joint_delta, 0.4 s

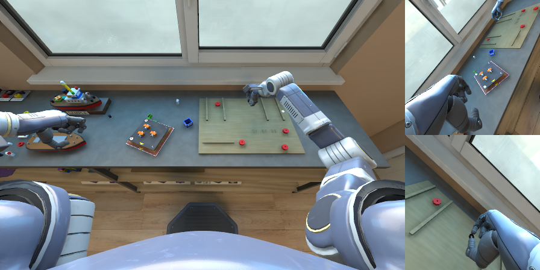R joints 43 63 -72 71 47 -60 18, 647 -246 100, 2 0 -100, 99 12 2, 3, tips 17 33 107, 19 57 108, 7 44 67, -10 41 59, -21 40 54. L joints 102 64 -59 106 92 -94 -31, 344 420 232, 0 -1 -100, -88 48 0, 21, tips 17 -22 107, 17 -72 108, 6 -43 74, -10 -40 66, -21 -39 60. Torso joints 564. Base. Head 0 57. Camera 103 1 631, 54 0 -84, 0 -100 0

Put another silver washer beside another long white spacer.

R438487472573467477561497t500501499i500497498m500500500r500500500l501500500 L500499499500499500499501t500500500i500500500m500500501r500500500l500501499 B500500500
